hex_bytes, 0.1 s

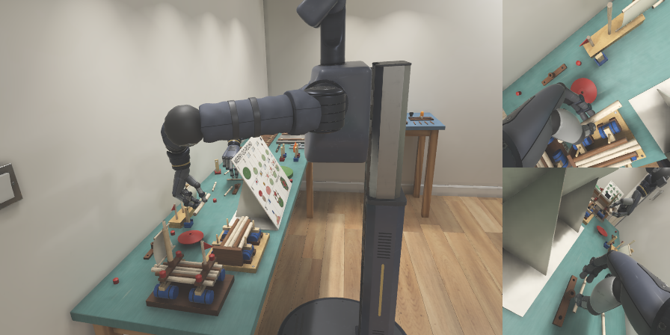R -111 543 1460, -3 98 -18, -17 -18 -97, 28, tips 15 25 125, 24 68 125, 7 68 125, -10 40 66, -21 39 60. L -205 475 1034, 65 75 -12, 74 -66 -12, 8, tips 15 -33 124, 24 -56 126, 7 -56 125, -10 -42 56, -22 -42 51. Base. Camera 620, -2 33 94, 100 7 0

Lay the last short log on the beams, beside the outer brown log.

800800800800800800B628008008008008008008008008008008008008008008007498928F278C7D1831FFF800800800800800800800800800800800800800800800800800800
